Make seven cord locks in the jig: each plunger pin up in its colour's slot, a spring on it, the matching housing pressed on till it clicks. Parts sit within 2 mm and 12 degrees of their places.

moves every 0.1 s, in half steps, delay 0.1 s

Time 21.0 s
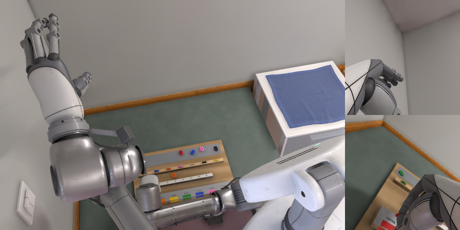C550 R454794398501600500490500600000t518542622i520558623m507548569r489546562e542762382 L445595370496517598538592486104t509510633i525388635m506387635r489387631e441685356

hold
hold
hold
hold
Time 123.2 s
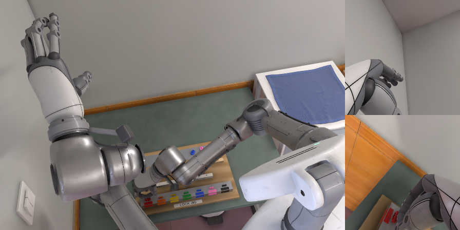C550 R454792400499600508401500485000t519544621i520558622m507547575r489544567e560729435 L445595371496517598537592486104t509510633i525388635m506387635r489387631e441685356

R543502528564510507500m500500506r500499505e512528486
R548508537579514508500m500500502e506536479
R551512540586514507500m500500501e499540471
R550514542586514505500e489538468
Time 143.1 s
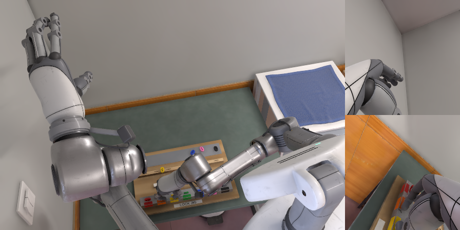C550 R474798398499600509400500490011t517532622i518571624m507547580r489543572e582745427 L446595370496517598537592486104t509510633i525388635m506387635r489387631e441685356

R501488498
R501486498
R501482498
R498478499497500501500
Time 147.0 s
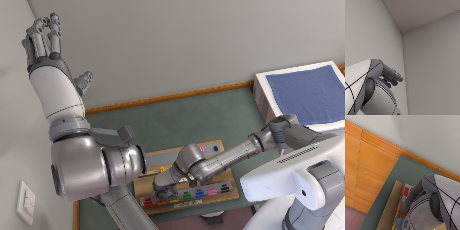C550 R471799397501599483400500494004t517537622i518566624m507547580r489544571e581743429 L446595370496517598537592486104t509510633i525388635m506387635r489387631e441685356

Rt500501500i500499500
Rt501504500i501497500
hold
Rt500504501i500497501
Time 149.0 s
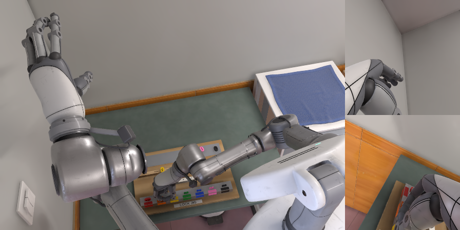C550 R471799397501599483400500494000t519547622i519558623m507547572r489545564e581743429 L446595370496517598537592486104t509510633i525388635m506387635r489387631e441685356

hold
Rt502514493i503488493m500501498r500501498
Rt502519490i503484490m500501498r500501498
R502498496t502519490i502483490
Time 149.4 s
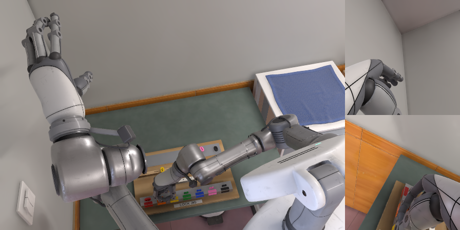C550 R471799397501599483400500494000t519548622i526556623m507548569r489546561e581743429 L446595370496517598537592486104t509510633i525388635m506387635r489387631e441685356

R500496496t502515492i497487492m500501499
R499494497t501512494i499489494
Rt501508496i501493496r500500501
Rt500505498i501496498m500500501r500500502
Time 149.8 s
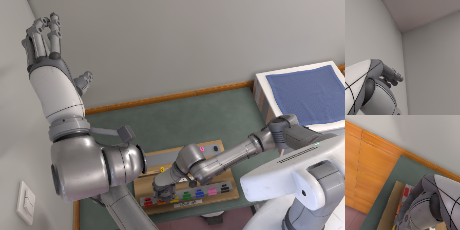C550 R471798397501599483400500494000t519547622i519557623m507548568r489546560e581743429 L446595370496517598537592486104t509510633i525388635m506387635r489387631e441685356

Rt500505498m500499503r500499503
Rt500505498m500499504r500499503
Rt500504498
Rt501505497i501494497
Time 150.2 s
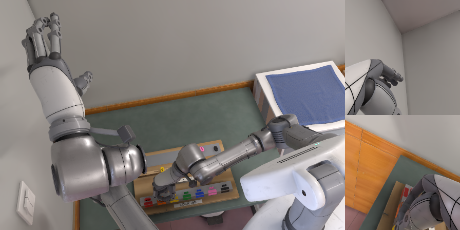C550 R471798397501599483400500494000t519547623i520558624m507547572r489545564e581743429 L446595370496517598537592486104t509510633i525388635m506387635r489387631e441685356

Rt501506497i501493497
Rt501508496i501492496
Rt501509496
R501490498t501509496i502491495
R501476498t501504498i501496498m500500497r500501497
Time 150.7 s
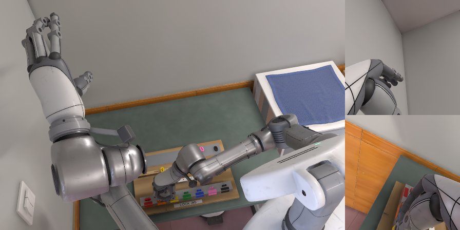C550 R471798397501599483400500494000t519547622i519558623m507547572r489545564e581742429 L446595370496517598537592486104t509510633i525388635m506387635r489387631e441685356

R501448498t500502499i500498499m500501499r500500499
R503422499t500501499r500500501
R503410499i500498499m500500502
R501412498i501498499m500499502r500499502e485452533
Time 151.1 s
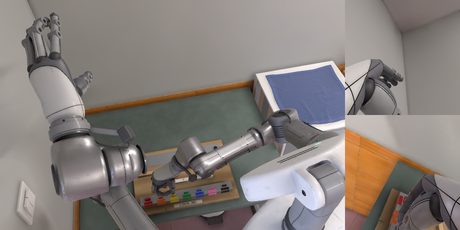C550 R471782397500599483400499494000t519545622i519558624m507548571r489545564e580737434 L446595370496517598537592486104t509510633i525388635m506387635r489387631e441685356

R501436498
R501464498m499500502
R501486498r500500501
Rm500500501
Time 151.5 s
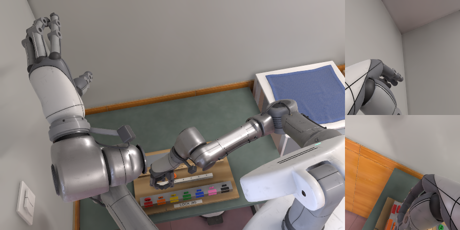C550 R471775397501599483400500494000t519546622i520558624m507547573r489544565e579731437 L446595370496517598537592486104t509510633i525388635m506387635r489387631e441685356

hold
R501498498
hold
R496496498
R486492498503498508500e491494501
R468482498507496516500e486490503
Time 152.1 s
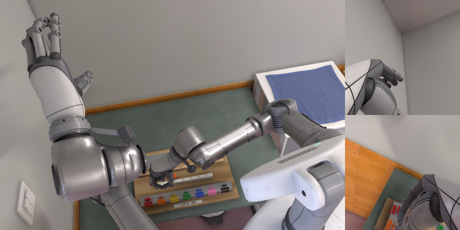C550 R469774397499599484400498493000t519546622i520558624m507547574r489545565e578731437 L446595370496517598537592486104t509510633i525388635m506387635r489387631e441685356

R453472498510492523500e479488504
R439460497513488531500e474484506
R428450490516484539500e468478509
R423436482520478547500e464472509
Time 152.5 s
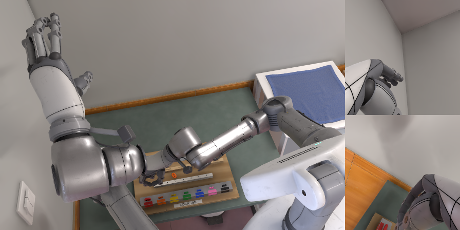C550 R456766397479597492404478484000t519546622i520558624m507547574r489545565e573727439 L446595370496517598537592486104t509510633i525388635m506387635r489387631e441685356

R424428469522470552500e459468509
R427420451527460556500e456464508
R440420430531450556500i500499499e449460507
R459426410534438555500e448454507
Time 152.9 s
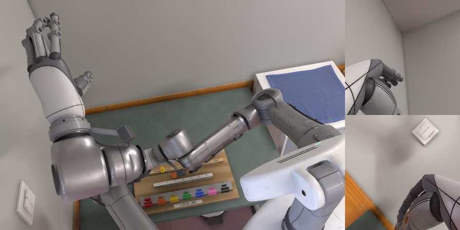C550 R440750388445584499426451453000t519546622i520559624m507547574r489545565e563719440 L446595370496517598537592486104t509510633i525388635m506387635r489387631e441685356

R484442392537428552500e446450504
R511464383542418545500i500498499
R538496380548410537500e441444497
R556526389551404529500e435446491
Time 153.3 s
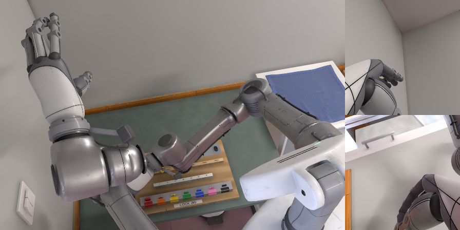C550 R439741364425564483483457412000t519546622i520559623m507547574r489545565e552708441 L446595370496517598537592486104t509510633i525388635m506387635r489387631e441685356

R567558404556400521500e421444481
R567574426559398513500e408448467
R566588456562398506500e403450456
R562592491564402498500e401452447
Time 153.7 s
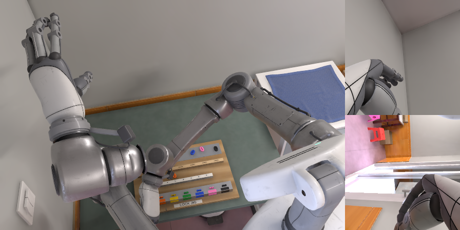C550 R453756348437567460552498415000t519546622i520559623m507547574r489545565e536697436 L446595370496517598537592486104t509510633i525388635m506387635r489387631e441685356

R558588526566406492500e407448442
R552574558567414484500e415448439
R542556582567424480500e424454439
R530536596566436477500e431458437
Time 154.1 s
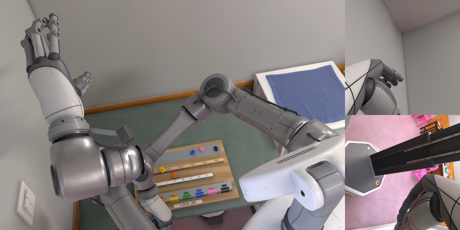C550 R465773359468589466592520466000t519546622i520559623m507547574r489545565e519687425 L446595370496517598537592486104t509510633i525388635m506387635r489387631e441685356

R519514601564446476500e439460438
R510494597559456477500e448464442
R505484588552464478500e455474447
R500476574545474480500e464484455
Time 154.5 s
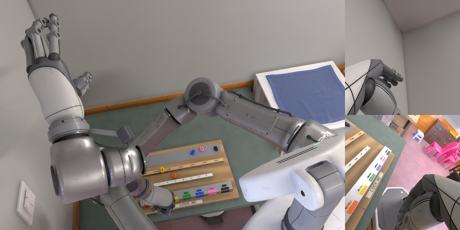C550 R468775380489599498599511506000t519546622i520559623m507547574r489545565e509680414 L446595370496517598537592486104t509510633i525388635m506387635r489387631e441685356

R498474558537482485500e472486463
R499480539526488489500e481494473
R500484522516492493500
hold
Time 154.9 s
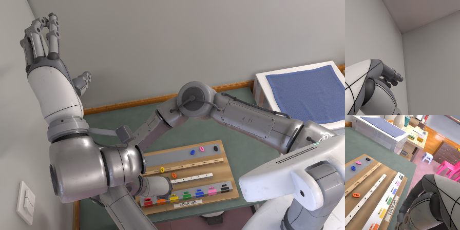C550 R468770390497599516599500517000t519546622i520559623m507547574r489545565e505677409 L445595370496517598537592486104t509510633i525388635m506387635r489387631e441685356

hold
hold
hold
R503508499
R506522496500502500500t500498500i500501500m500500502r500500501
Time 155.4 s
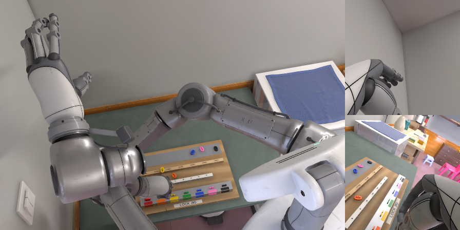C550 R468771390498599517598500517000t519546622i520559623m507547574r489545565e505677408 L446595370496517598537592486104t509510633i525388635m506387635r489387631e441685356

R508554490500504500500t498490500i499508500r500499504
R511584485499504502500t497484501i498513501m499501504r500499505
R512598481501504503500t498486500i498512500m499501504r500499505
R513594484501504503500m500500502
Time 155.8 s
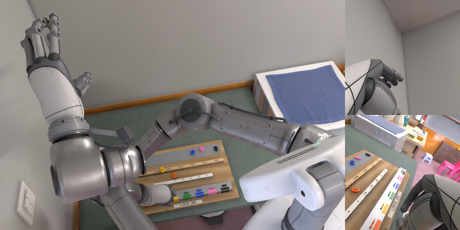C550 R469787388498599517599500514011t517532623i518570624m507548577r489544570e504689405 L445595370496517598537592486104t509510633i525388635m506387635r489387631e441685356

R512566487m500500502
R507534492
R503512497m500500502
Ri500499500
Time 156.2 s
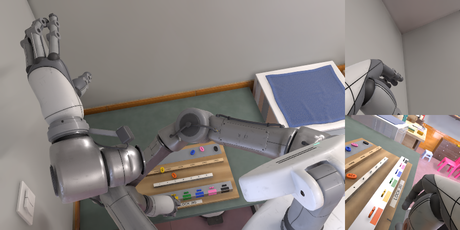C550 R470797386498598517599500513015t516529622i518573623m507547579r489543572e504697403 L446595370496517598537592486104t509510633i525388635m506387635r489387631e441685356

R504498500500502500500t500501500
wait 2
R502498501
hold
Rt500503500i500498500
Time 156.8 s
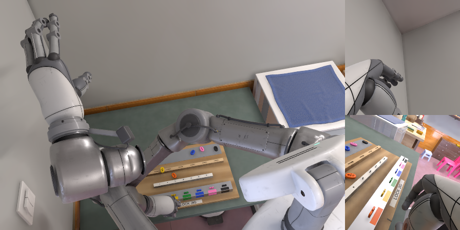C550 R471797386498598517599500512014t516530622i518572623m507547580r489543572e504697403 L445595370496517598537592486104t509510633i525388635m506387635r489387631e441685356

R502500501t501504500i501496500
R502504505t501504500
R501508509500502500500t501504500i501496500
R501510509i500496500
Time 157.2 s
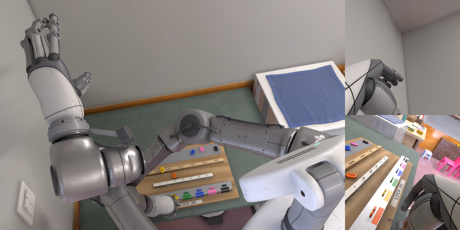C550 R470798387498598517599500512008t517534622i519568623m507547580r489543572e504698403 L446595370496517598537592486104t509510633i525388635m506387635r489387631e441685356

R503510510500502500500t501503499i500498499r500500499
R503508510t500501500i499500500r501500500
R501506507499502502500i499500500
R501506503t501504499i501496499m500500499r500500499
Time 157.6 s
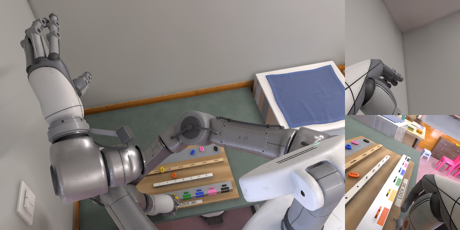C550 R470800389498599517599500511005t517536622i518567623m507547580r490543571e505700403 L445595370496517598537592486104t509510633i525388635m506387635r489387631e441685356

R502512501t500500501i500500501m500499500r499500500
R503514499502500501500t500501500i500499500
R503512499t500504499i500496498m500500499r500500499
R503508499t500499500i500499500m500501500r501500500
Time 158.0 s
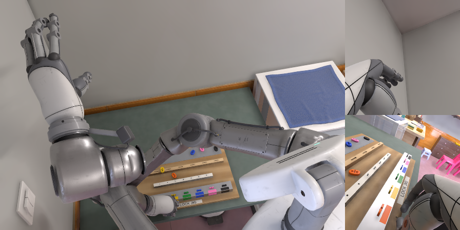C550 R470803389498598518599500510002t518538622i519565623m507547580r489543571e504702402 L445595370496517598537592486104t509510633i525388635m506387635r489387631e441685356

R503506499i500501501m500500501
R504504500r500500501
R504504500m500500501
hold
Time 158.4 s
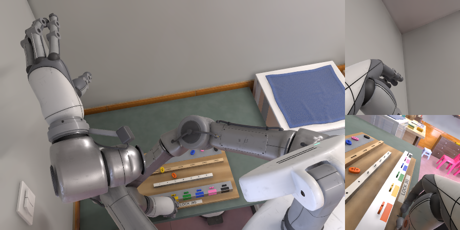C550 R470804389498598518599500510003t517537622i519565624m507547581r489543571e505703401 L446595370496517598537592486104t509510633i525388635m506387635r489387631e441685356

R502502501
Rt500501500i500499500
Rt501504500i500496500
hold
Rt501504500
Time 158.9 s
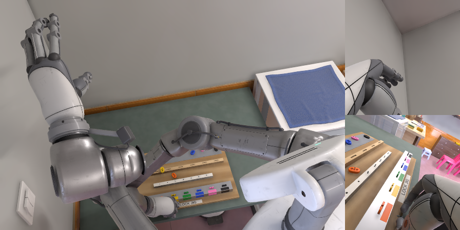C550 R470804389498598518599500510001t518539622i519565623m507547580r489543571e505703401 L446595370496517598537592486104t509510633i525388635m506387635r489387631e441685356

Rt501504500i501496500
Rt501504500
Rt500504500i500496500
Ri500496500
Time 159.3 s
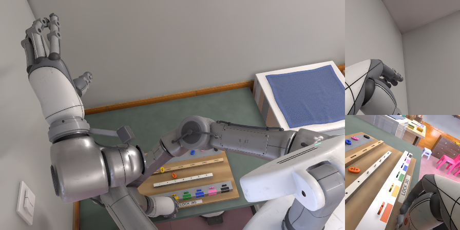C550 R470804389498598518599500510000t519544622i519562623m507547580r489543571e505703401 L446595370496517598537592486104t509510633i525388635m506387635r489387631e441685356

Rt500502500
Ri500496500
hold
Ri500496500
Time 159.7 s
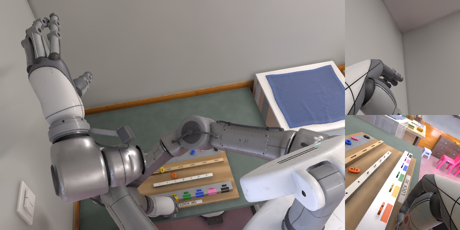C550 R470804389498598518599500510000t519546622i519561624m507547580r489543571e505703401 L446595370496517598537592486104t509510633i525388635m506387635r489387631e441685356

hold
Rt500502499i500498499m500500499
Rt501506498i501495497m500500497r500500498
Rt502510496i502491495m500500496r500500497
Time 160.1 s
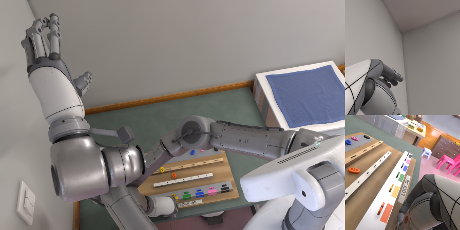C550 R470804389498598518599500510000t519546622i519560624m507547580r489543571e505703401 L446595370496517598537592486104t509510633i525388635m506387635r489387631e441685356

Rr500500497
Rt502511495i502489494m500500497r500500497
Rt503514494i503487493m500500497r500500497
Rt501514493i502486493m500500497r500500497
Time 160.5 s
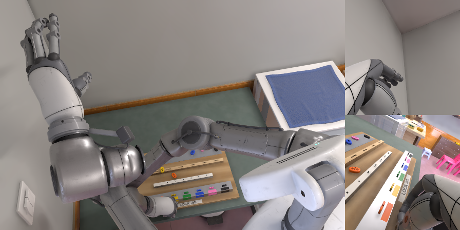C550 R470804389498598518599500510000t519547622i520558623m507547576r489543568e505703401 L445595370496517598537592486104t509510633i525388635m506387635r489387631e441685356

R503500499t502514493m500500497r500501497
Rt501511495i494491496m500500497r500501497
Rt501513494i493491495m500500497r500501497
Rt501513493i494489494m500500497r500501497
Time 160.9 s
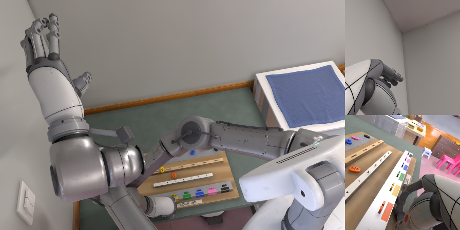C550 R470804389498598518599500510000t519548622i525557623m507547572r489544564e505703401 L446595370496517598537592486104t509510633i525388635m506387635r489387631e441685356

Rt502513494m500501497
Rt501509495i502490495r500501499
Rt500505497i501494497m500501501r500501501
R503500499t500505498i501495498m500500503r500500503
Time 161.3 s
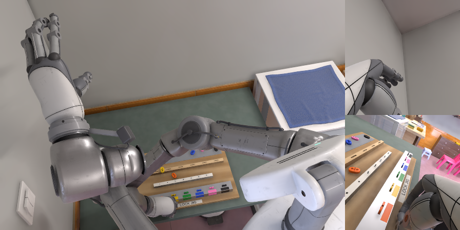C550 R470804389498598518599500510000t519547622i519558623m507548569r489545561e505703401 L446595370496517598537592486104t509510633i525388635m506387635r489387631e441685356

R503498499t500506497i501494497m500499504r500499503
R501496498t499507497
Rt499508496i501493496
R503494499t499508496i501492496m500501499r500500499
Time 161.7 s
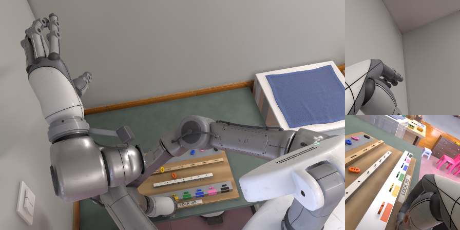C550 R470804389498598518599500510000t519547623i519558623m507547572r489545564e505703401 L445595370496517598537592486104t509510633i525388635m506387635r489387631e441685356

Rt499507497i501493497m500501498r500501498
Rt499507497m500500497r500501497
Rt499507497m500501497
Rt498507496r500501498
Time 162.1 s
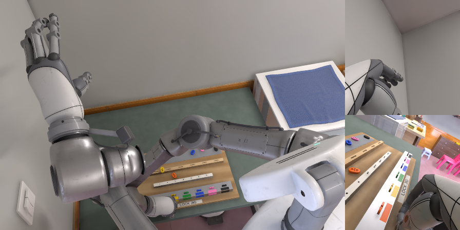C550 R470804389498598518599500510000t519547623i519557624m507548570r489546562e505703402 L446595370496517598537592486104t509510633i525388635m506387635r489387631e441685356

Rt498507496
Rt498507496
Rt498508496m500500499
Rt498508496
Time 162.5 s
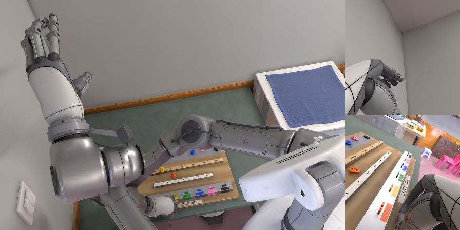C550 R470804389498598518599500510000t519546623i519557624m507549568r489546561e505703402 L446595370496517598537592486104t509510633i525388635m506387635r489387631e441685356

Rt497508496
R504498502t497508496
Rt497508496
Rt497508496
Rt497508496
Rt497508496
Rt497508496
R503496499t497508496
R503494499t497508496
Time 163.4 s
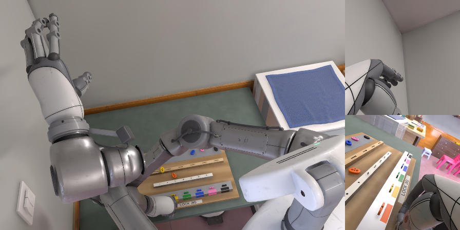C550 R470803389498598518599500510000t519546623i519557624m507549567r489546561e505703402 L445595370496517598537592486104t509510633i525388635m506387635r489387631e441685356

R503492499t497508496
R504490500t497508496
R504488500t497508496
R503490499t497508496
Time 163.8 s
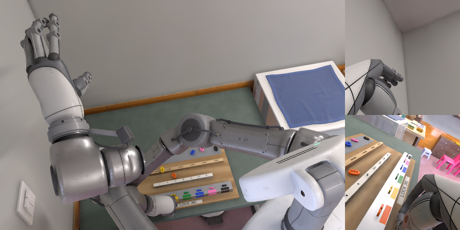C550 R470802389498598518599501510000t519546623i519557624m507549567r489546561e505701403 L445595370496517598537592486104t509510633i525388635m506387635r489387631e441685356

R502484501t497508496
R502476501t497508496
R503468499t497508496
R503468499t497508496
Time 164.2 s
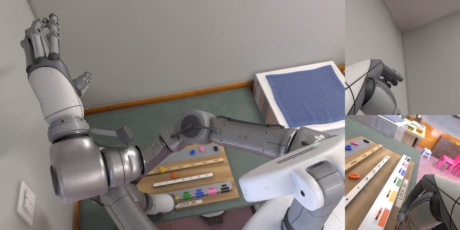C550 R470798389498598518599501510000t519546623i519557624m507549567r489546561e505698404 L445595370496517598537592486104t509510633i525388635m506387635r489387631e441685356

R503472508t497508496
R506480517t497508496
R510490539t497508496
R513494564500498500500t497508496
